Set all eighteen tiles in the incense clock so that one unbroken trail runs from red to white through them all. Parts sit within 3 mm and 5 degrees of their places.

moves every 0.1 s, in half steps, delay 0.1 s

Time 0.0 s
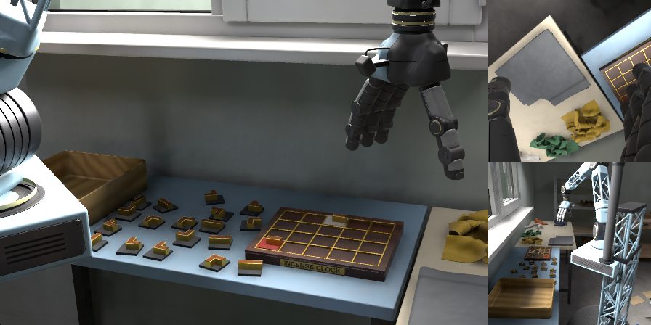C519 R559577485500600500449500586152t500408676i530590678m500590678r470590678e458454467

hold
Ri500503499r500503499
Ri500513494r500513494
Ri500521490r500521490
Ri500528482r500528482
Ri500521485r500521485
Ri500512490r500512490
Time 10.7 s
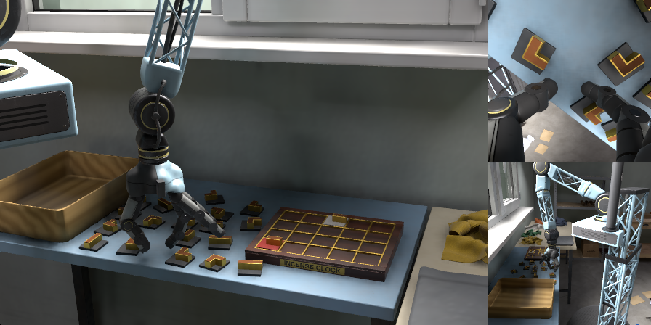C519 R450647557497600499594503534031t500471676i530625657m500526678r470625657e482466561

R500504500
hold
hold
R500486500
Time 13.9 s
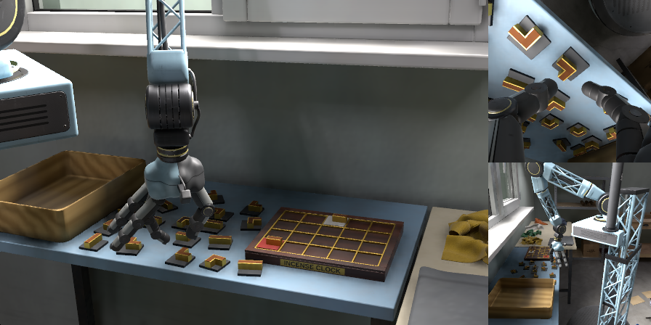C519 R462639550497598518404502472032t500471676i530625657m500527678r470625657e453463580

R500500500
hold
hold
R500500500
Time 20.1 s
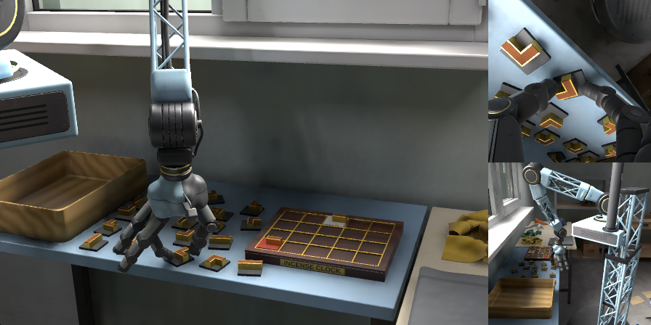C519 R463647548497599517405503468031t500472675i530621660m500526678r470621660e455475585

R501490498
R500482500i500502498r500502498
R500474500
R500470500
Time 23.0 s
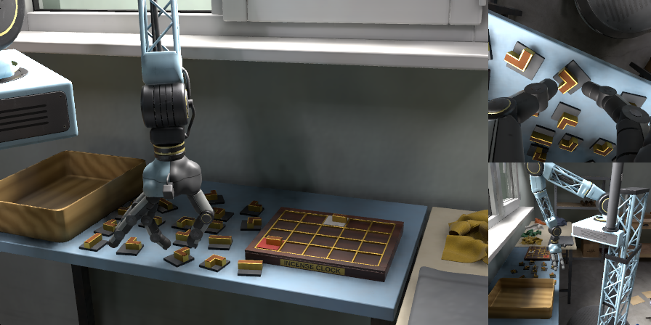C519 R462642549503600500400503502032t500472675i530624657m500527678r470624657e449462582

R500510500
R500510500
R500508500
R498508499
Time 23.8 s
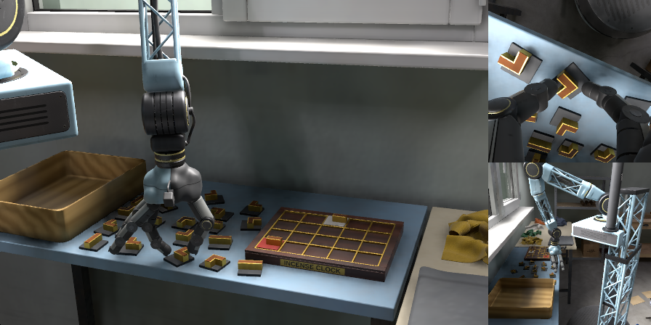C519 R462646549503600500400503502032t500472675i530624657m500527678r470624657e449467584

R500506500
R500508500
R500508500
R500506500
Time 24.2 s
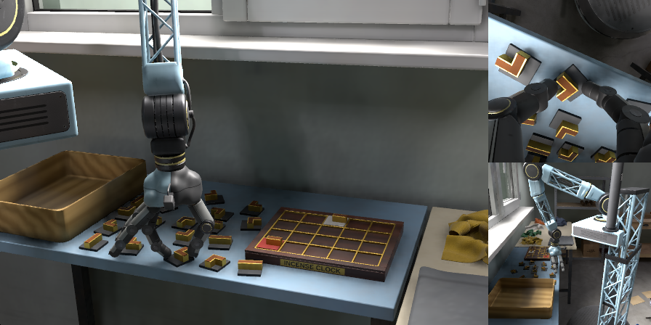C519 R462647549503600500400503502032t500472675i530624657m500527678r470624657e449469585

R500500500
hold
hold
hold
hold
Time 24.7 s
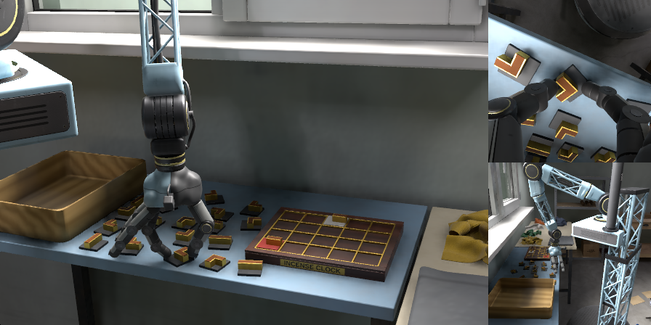C519 R462647549502600500400502502032t500472675i530624657m500527678r470624657e449469585

hold
Rt500501501m500499501
Rt500504500m500496500
hold
R502500501t500505500m500495500
Rt500499500m500495500
Rt500499500
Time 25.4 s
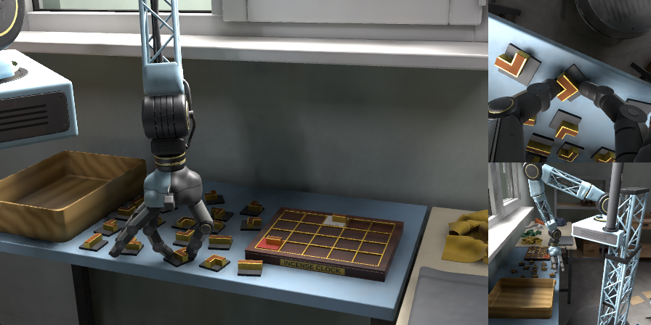C519 R462647549503600500400503502024t500475676i530624657m500523678r470624657e449469585

Rt500500501m500499500
Rt500505499i500498502m500495498r500498502
Rt500509498i500494505m500490496r500494505
Rt500510497i500493506m500487495r500493506
Rt500508497i500492506m500489496r500492506
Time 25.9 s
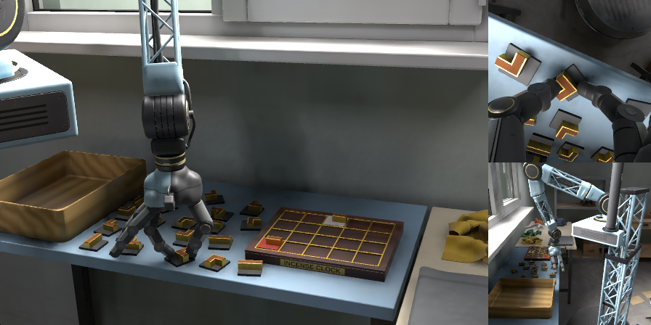C519 R462647549503600500400503502021t500476676i530623658m500520678r470623658e449469585

Rt500508497i500492506m500488496r500492506
Rt500508497i500492506r500492506
Ri500492505m500487496r500492505
Ri500492505r500492505
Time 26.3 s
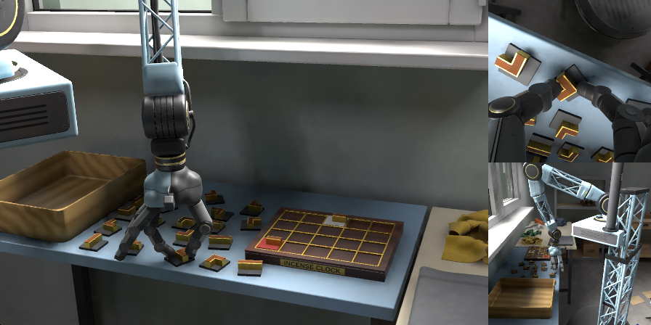C519 R462647549503600500400503502019t500477675i530613666m500520677r470613666e449469585

Rt500508497i500492505m500486495r500492505
Rt500509497i500492505r500492505
R500496500i500492505r500492505
R500484500i500491504r500491504
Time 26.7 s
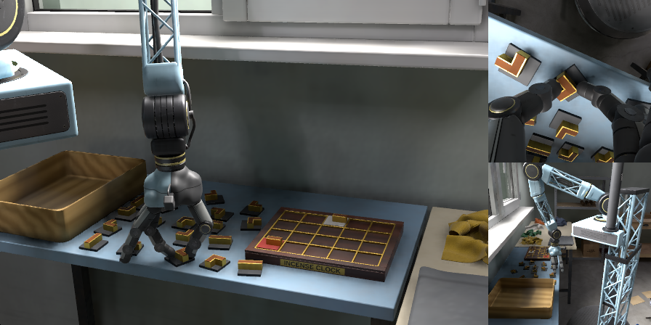C519 R462647549503600500400503502019t500477675i530604672m500519678r470604672e449469585

R505468503500504500500
R521454512500512500500
R540448523503524499500i500498501m500488496r500498501
R562452537507536500500t500505499m500496499e556432424
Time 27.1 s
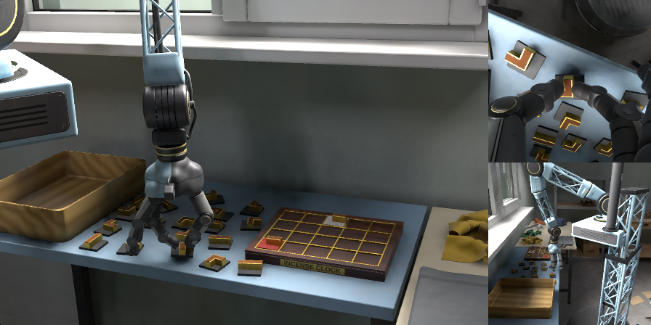C519 R464641551503600500400503506004t500483674i530595676m500510674r470595676e451461580

R577456547510544499500t500494503i500515492m500509505r500515492e569440415
R561470538507534500500t500497503i500530481m500506505r500530481e558460432
R529488517t500499503m500503504
Rt500502501m500498501
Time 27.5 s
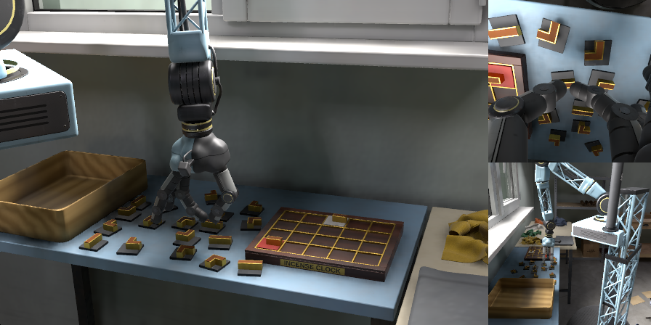C519 R477632559504600505406503533007t500482675i530607670m500512677r470607670e463448565

Rt500504500m500495500
Rt500505500m500495500
Rt500499500m500504500
Rt500495500m500509500
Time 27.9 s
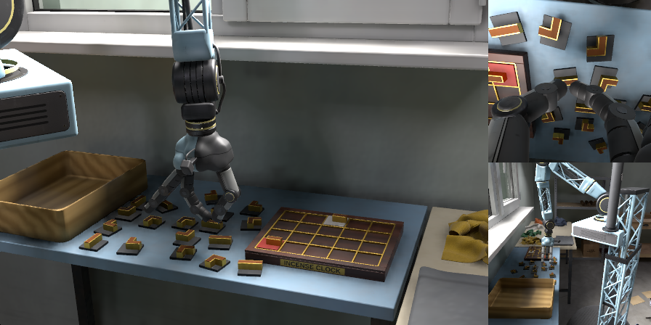C519 R478632560504600505406502534001t500485676i530624657m500509678r470624657e464448564

Rt500491500m500512500
Rt500492500m500509500
hold
Rm500503500
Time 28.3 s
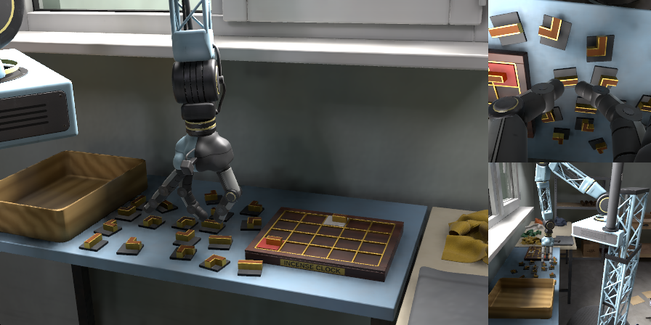C519 R478632560504600505406502533016t500479676i530624657m500519678r470624657e464448564

hold
hold
hold
R495502497499508502500t500497500m500503500
R489504496499516502500t500495500m500505500
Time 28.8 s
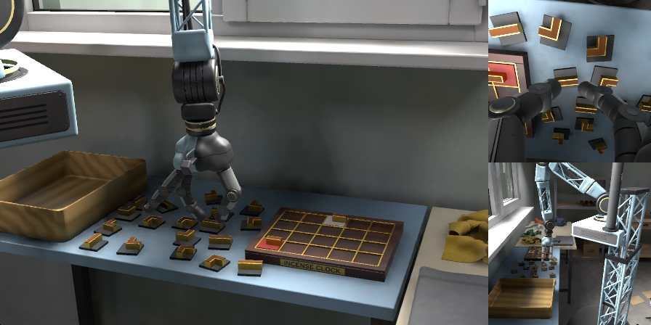C519 R478632560504600505406502534022t500476676i530624657m500522678r470624657e464448564

R479510492499526502500t500495500
R470514492496536502500
R460520488496548502500
R456526484495558504500
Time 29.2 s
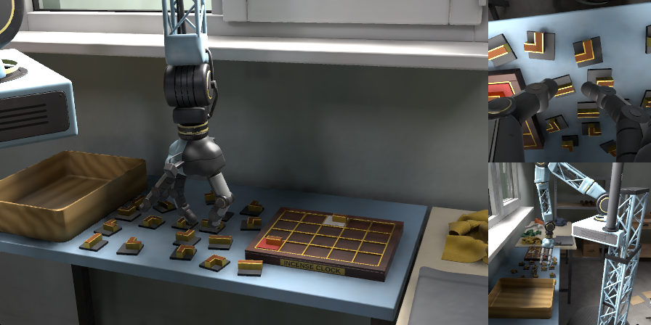C519 R473635558503600502416502554031t500472676i530624657m500526678r470624657e463450566

R460526486496554502500
R468522491496544502500
R476516493496530502500
R485510494497520501500
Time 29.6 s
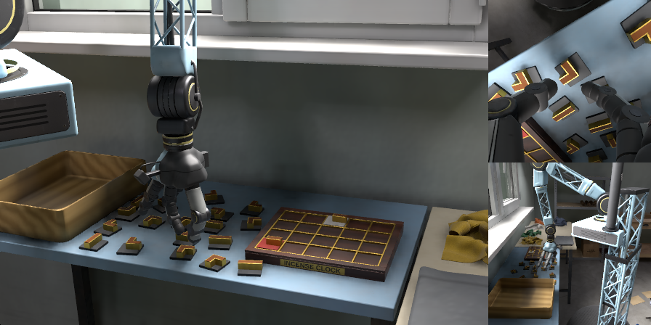C519 R465640555502600498441502581032t500471676i530624657m500527678r470624657e462456571

R493504496
R497500498500502500500
hold
hold
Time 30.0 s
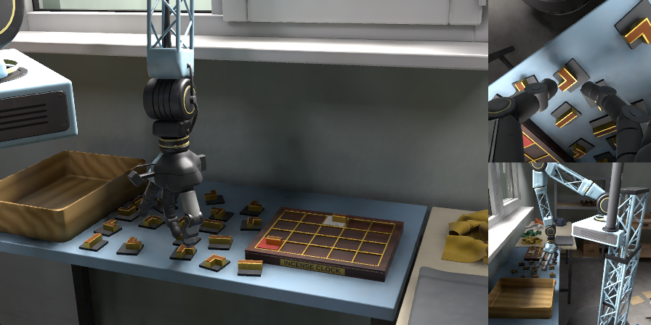C519 R463641555502600498447503584032t500471676i530624657m500527678r470624657e461457572

R502510501
R502522501
R503528499502500501500
R502528501
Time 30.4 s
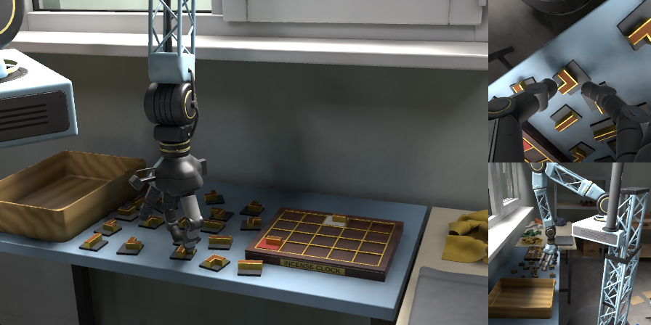C519 R463644555501600498446503584032t500471676i530624657m500527678r470624657e462459573

R500520500
R500512500t500502500m500498500
Rt500505500m500495500
R501502498
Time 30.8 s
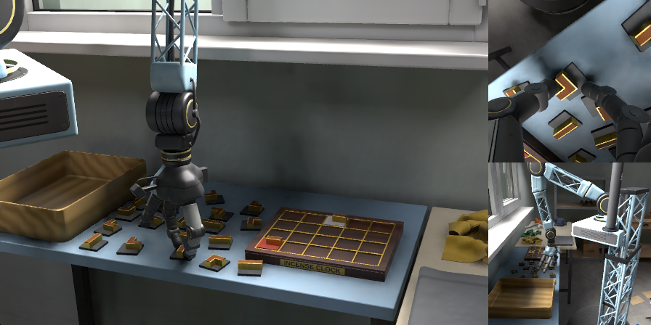C519 R464647555501600498446502584031t500472676i530624657m500526678r470624657e464464575

Rt500505500m500496500
Rt500502500m500496500
Rt500499500m500496500
Rt500501500m500500501
Rt500505499i500499501m500495499r500499501
Rt500509497i500496504m500491496r500496504
Rt500511496i500491507m500486495r500491507
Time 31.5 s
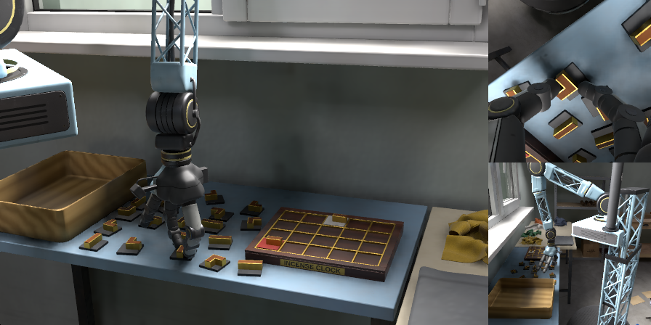C519 R464647555501600499446502584023t500475676i530624657m500521678r470624657e464464574

Ri500491507r500491507
R500500500i500492506r500492506
R500488500i500492506r500492506
R502474501i500492505r500492505
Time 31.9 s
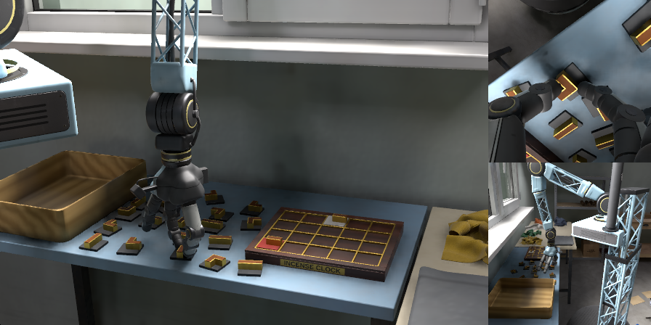C519 R464648555501600498446502584020t500477675i530615665m500520677r470615665e464464575

R516458509t500508498i500492505m500489497r500492505
R535448519503502499500t500505499i500492505m500493498r500492505
R561444534506506497500t500506498i500492505m500492497r500492505
R582446546509508496500t500507498i500492504m500489496r500492504
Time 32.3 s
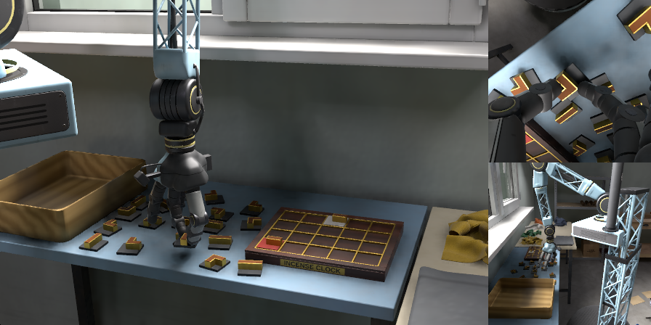C519 R467640557502600499447502585020t500477676i530606671m500521678r470606671e464455569

R596458554511508497500i500495502m500488496r500495502
R604472556511508497500t500509497i500497501m500487495r500497501
R605486557511508497500i500496502m500486495r500496502
R603496561511506497500
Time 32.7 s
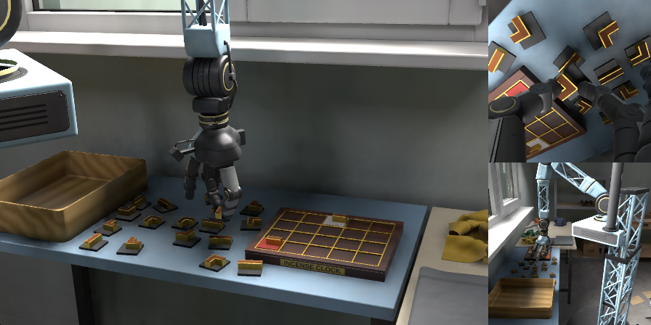C519 R487631568504600506452497588020t500477676i530598675m500521678r470598675e473447555

R604502559511506497500
R602504555511508497500
R589506550511508497500
R571508542511506497500
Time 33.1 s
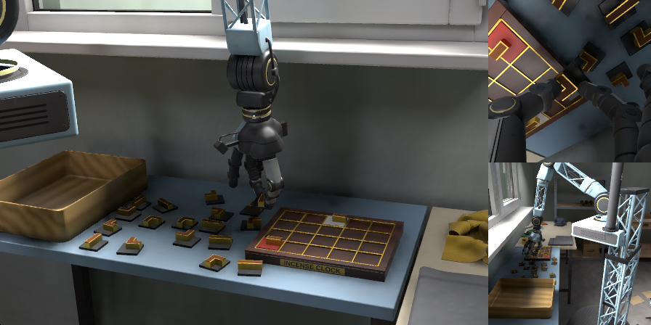C519 R509631581506599513456492590020t500477676i530595676m500520677r470595676e485451545

R550506529
R529504517505502499500
R514500508t500508497m500488496
Rt500505499m500493498
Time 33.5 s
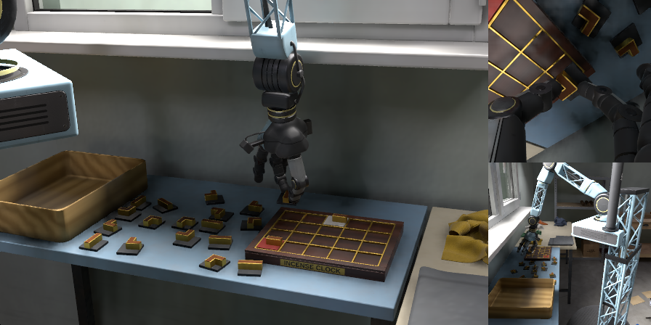C519 R521632587508598517459487590020t500477676i530595677m500520677r470595677e492456540

R500498500t500504499i500503498m500494498r500503498
Ri500505497r500505497
R501500498i500506497r500506497
R501504494498502499500
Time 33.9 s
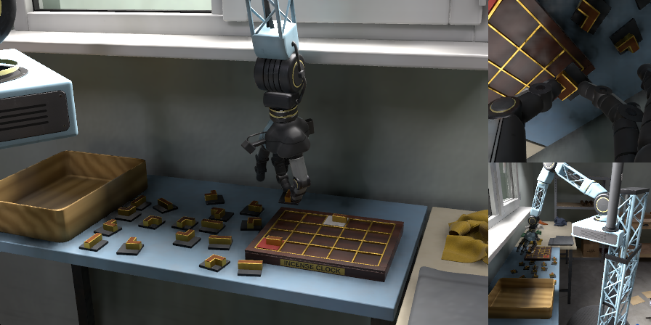C519 R521632588508598518459487590020t500477676i530597675m500521678r470597675e492456540

R502510489
R501516491499502497500i500502499r500502499
R501522494
R499526497500502500500
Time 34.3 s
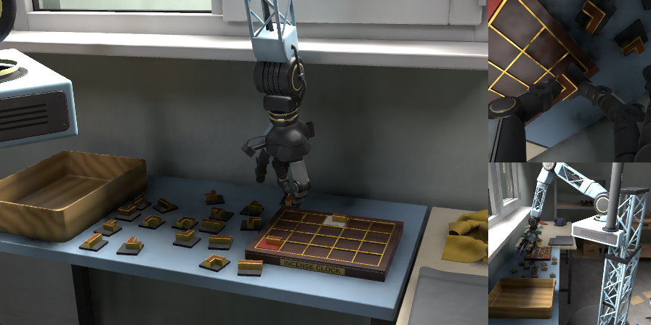C519 R522634586509598517460488591021t500477676i530601673m500521678r470601673e492457542

R501530498
R501524498
R500518500
R499510502
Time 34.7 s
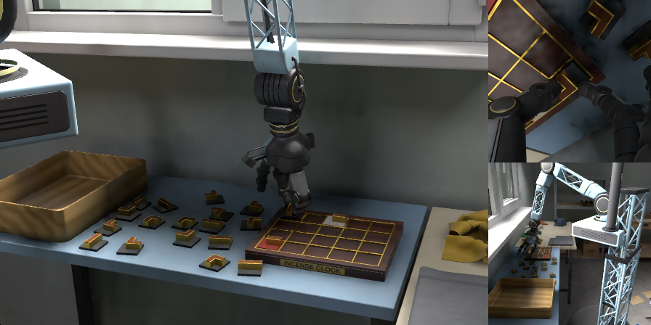C519 R522640586509598517461488591021t500477676i530602673m500521678r470602673e493462544

R500506500t500503499m500495499
R498504499t500501500m500498500
R498502499t500499500m500501500
hold
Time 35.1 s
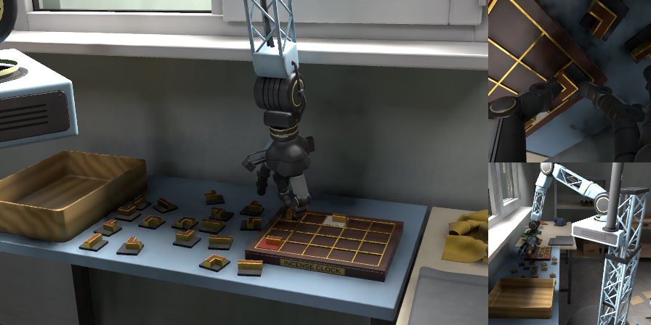C519 R522642586510598517461488591021t500477676i530602673m500522678r470602673e494464545

Rt500498500
Rm500501500
Rt500496500m500503500
Rt500495500m500504500
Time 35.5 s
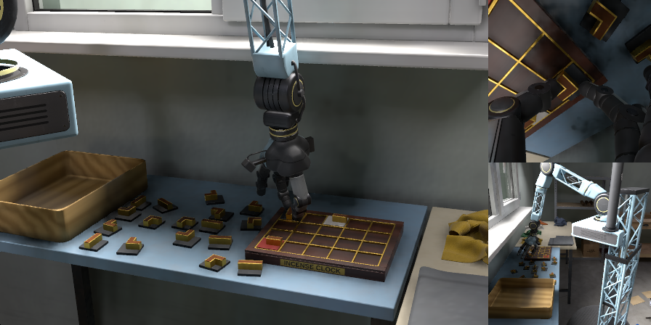C519 R522642586510598517461488591024t500475676i530602673m500523678r470602673e494464545

hold
Ri500509494r500509494
Rt500499500i500515490r500515490
Ri500518488r500518488
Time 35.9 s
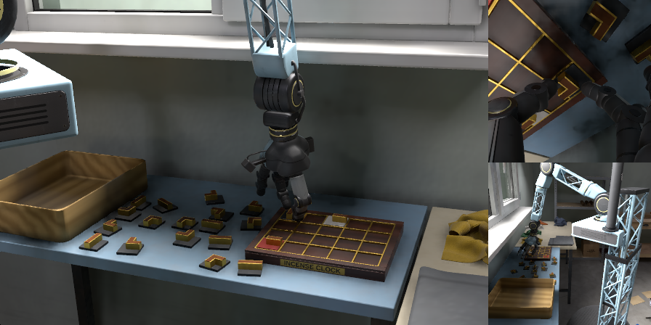C519 R522642586510598517461488591032t500471676i530603672m500527678r470603672e494464545

Ri500514490r500514490
Ri500509493r500509493
Ri500505496r500505496
R500498500
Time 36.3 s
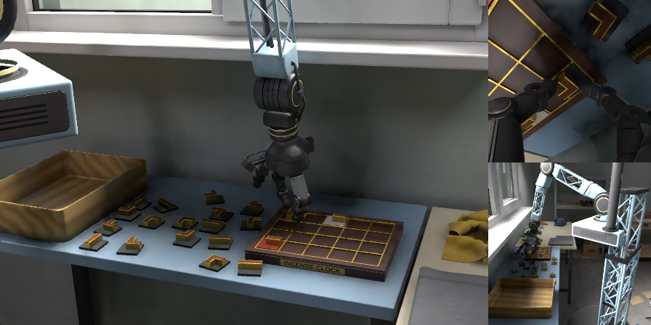C519 R522642586510598517461488591033t500471676i530621660m500527678r470621660e494464545

R500486500
R497474498500502500500
R478468487497508505500
R452470474495518513500t500503500m500498500
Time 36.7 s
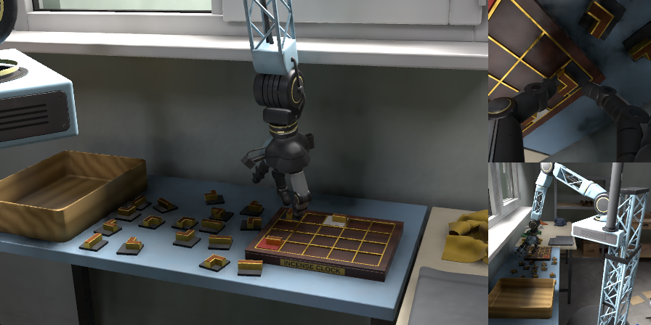C519 R521639586510598517461488591033t500471676i530625657m500527678r470625657e493461544

R424478460491530520500t500506500m500495500
R404488450489538523500
R393502446486540527500t500503499m500496499
R396512448485540526500t500502500m500499500
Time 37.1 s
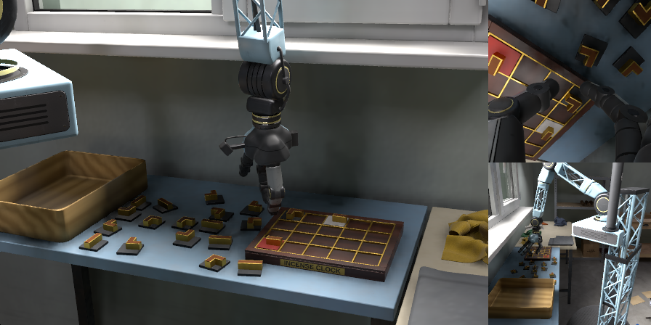C519 R506634578500599510482490598025t500475676i530624657m500523678r470624657e490454542

R412524453484536523500m500499500
R429530463484528519500
R451526476490520513500
R470518484493514508500
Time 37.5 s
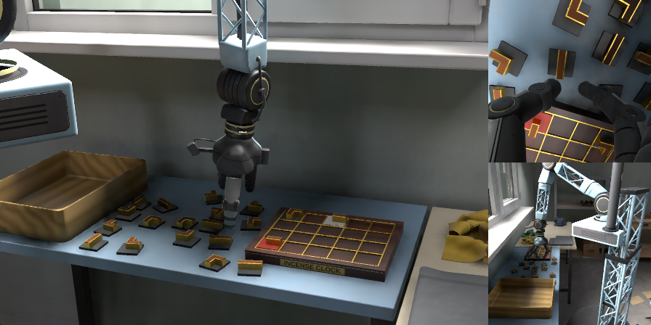C519 R487638568486599502509500600022t500476676i530624657m500522678r470624657e491457543

R484508491
hold
hold
R503500499
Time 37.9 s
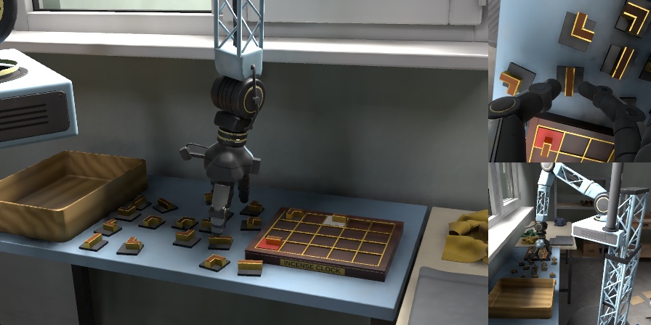C519 R483641566483599500515503599022t500477676i530624657m500522678r470624657e491459544

hold
hold
R500510500
R498522499499500502500
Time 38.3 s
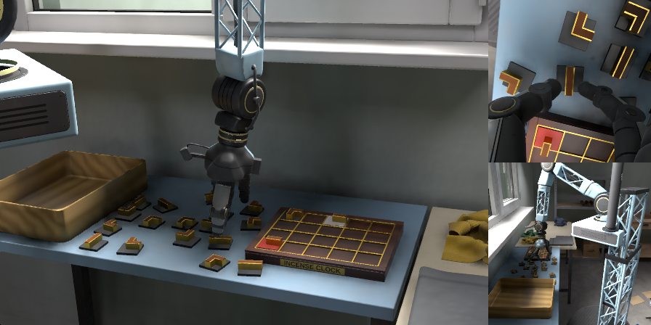C519 R483641566483599500515503599022t500477676i530624657m500522678r470624657e491459544

R498528499
R500528500
R500520500
R500512500t500502500m500499500
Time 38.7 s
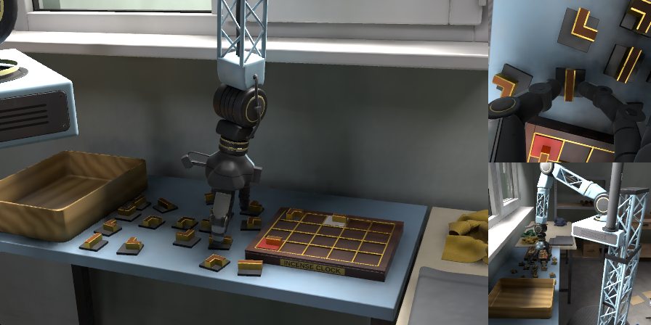C519 R483646566482598499515504599022t500477676i530624657m500522678r470624657e493464546

R500506500t500506500m500495500
hold
Rt500506500
Rt500500499m500496500
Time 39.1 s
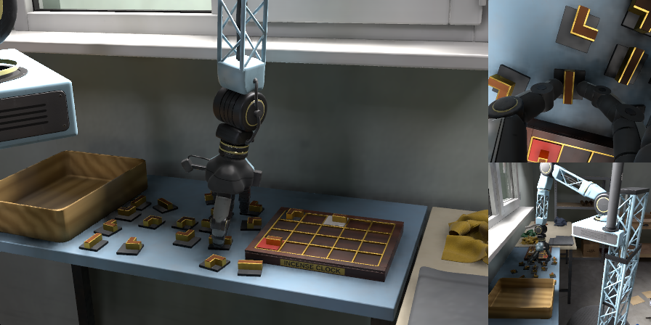C519 R483647566482598499515504599016t500479676i530624657m500518678r470624657e494465546

Rm500496500
Rm500496500
Rt500505499m500497499
Rt500508498i500497502m500495498r500497502
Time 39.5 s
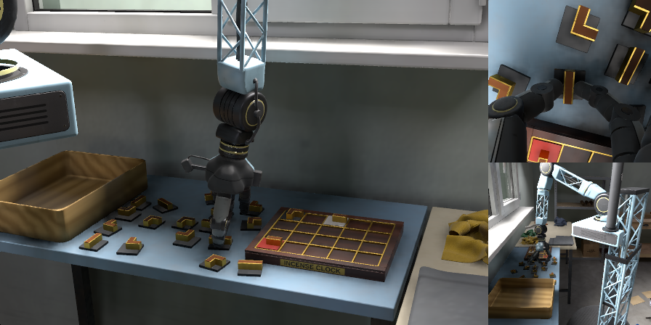C519 R483647566482598499515503599012t500479676i530624657m500515678r470624657e494465546

Rt500508498i500495505m500494497r500495505
Rt500507498i500493506m500492497r500493506
R500500500t500507498i500492506m500491496r500492506
R500486500t500507498i500492506m500489496r500492506
R503472502t500508497i500492506m500488495r500492506
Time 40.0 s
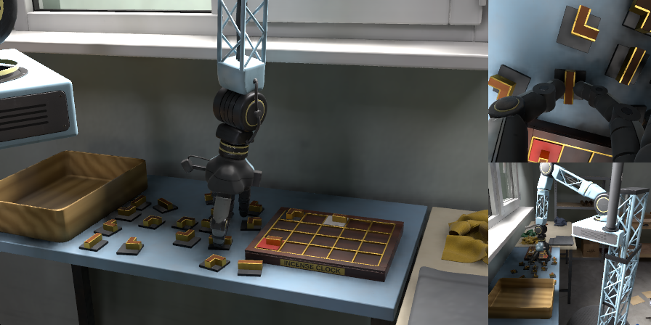C519 R483648566482598499515504599010t500482675i530618663m500515677r470618663e494465546

R519456516503502499500t500506498i500492505m500491497r500492505e488462486
R538448530503506499500t500503499i500492505m500495498r500492505
R574450536503510499500t500504499m500493498
R604460533502512501500t500506498i500494504m500492497r500494504
